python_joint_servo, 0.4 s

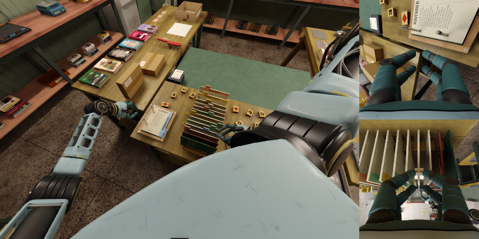R joints -35 114 -60 126 81 46 -116, 211 -349 154, 55 44 -71, -63 78 0, 12, tips 18 -14 131, 19 14 131, -19 14 131, -19 -14 131. L joints 41 10 -43 62 -125 59 160, 596 2 149, 27 -54 -80, -63 53 -57, 11, tips 19 13 131, 19 -14 131, -19 -14 131, -19 14 131. Torso joints 915. Base. Head -30 60. Camera 111 -35 739, 43 -25 -87, -50 -87 0
right.servo_j([-0.604, 1.989, -1.043, 2.208, 1.405, 0.799, -2.022])
right.gripper.move(0.012)
right.move_thumb(0.018, -0.014, 0.131)
right.move_index(0.019, 0.014, 0.131)
right.move_middle(-0.019, 0.014, 0.131)
right.move_ring(-0.019, -0.014, 0.131)
left.servo_j([0.715, 0.174, -0.752, 1.079, -2.179, 1.025, 2.794])
left.gripper.move(0.011)
left.move_thumb(0.019, 0.013, 0.131)
left.move_index(0.019, -0.014, 0.131)
left.move_middle(-0.019, -0.014, 0.131)
left.move_ring(-0.019, 0.014, 0.131)
torso.move(0.915)
base.move(0.000, 0.000, 0.000)
head.move(-0.524, 1.047)

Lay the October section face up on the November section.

right.servo_j([-0.586, 1.875, -0.952, 2.163, 1.447, 0.665, -2.066])
left.move_thumb(0.019, 0.014, 0.131)
